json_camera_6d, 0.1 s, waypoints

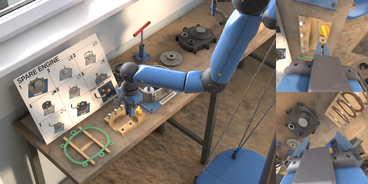R 418 -388 2147, 0 72 69, 100 -4 4, 94. L -32 84 1820, 0 72 70, 72 49 -50, 8. Base. Camera 1402, 0 -72 -70
{"right": {"position": [0.418, -0.388, 2.147], "rotation": [-0.058, -0.691, 0.720, 0.998, -0.042, 0.040], "gripper": 0.094}, "left": {"position": [-0.032, 0.084, 1.820], "rotation": [0.698, -0.497, 0.515, 0.716, 0.488, -0.499], "gripper": 0.008}, "base": [0.000, 0.000, 0.000]}

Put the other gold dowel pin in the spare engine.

{"right": {"position": [0.418, -0.388, 2.147], "rotation": [-0.058, -0.691, 0.720, 0.998, -0.042, 0.040], "gripper": 0.094}, "left": {"position": [-0.023, 0.023, 1.832], "rotation": [0.694, -0.499, 0.519, 0.720, 0.483, -0.499], "gripper": 0.000}, "base": [-0.001, 0.000, -0.001]}
